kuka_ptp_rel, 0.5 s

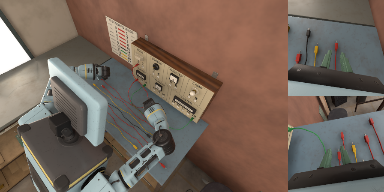R joints 122 13 -116 78 -98 104 -32, 560 -202 81, 4 -66 -75, -100 -7 1, 28. L joints 119 53 -109 87 58 -91 117, 571 495 82, 12 62 -78, 98 -18 1, 28. Torso joints 434. Base. Camera 113 -419 1099, 44 40 -81, 68 -74 0

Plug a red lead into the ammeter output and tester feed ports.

R: PTP_REL {A1 -3.40, A2 -3.28, A3 0.83, A4 -6.31, A5 2.01, A6 0.68, A7 4.58}
L: PTP_REL {A1 -3.32, A2 -2.81, A3 -0.36, A4 -11.26, A5 0.94, A6 2.08, A7 -0.65}
